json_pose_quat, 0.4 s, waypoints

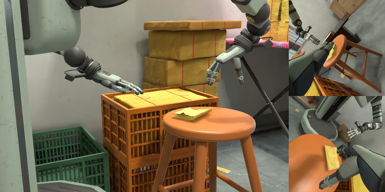R 439 -440 564, 0 1 -100, -39 92 1, 81, tips 13 -11 103, 18 89 104, 3 90 105, -10 90 102. L 327 -109 501, 7 -23 -97, -11 97 -23, 24, tips 47 -88 62, 23 -120 81, 3 -129 85, -15 -122 82. Camera -587 -531 748, 92 33 -22, 33 -94 -2
{"right": {"position": [0.439, -0.440, 0.564], "rotation": [0.001, -0.201, 0.980, 0.007], "gripper": 0.081, "thumb": [0.013, -0.011, 0.103], "index": [0.018, 0.089, 0.104], "middle": [0.003, 0.090, 0.105], "ring": [-0.010, 0.090, 0.102]}, "left": {"position": [0.327, -0.109, 0.501], "rotation": [0.026, -0.060, 0.991, -0.115], "gripper": 0.024, "thumb": [0.047, -0.088, 0.062], "index": [0.023, -0.120, 0.081], "middle": [0.003, -0.129, 0.085], "ring": [-0.015, -0.122, 0.082]}}

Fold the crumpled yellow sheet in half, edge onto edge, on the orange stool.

{"right": {"position": [0.407, -0.472, 0.577], "rotation": [0.005, -0.023, 0.999, 0.032], "thumb": [0.013, -0.010, 0.103], "middle": [0.003, 0.090, 0.106]}, "left": {"thumb": [0.047, -0.087, 0.062], "middle": [0.004, -0.129, 0.085]}}
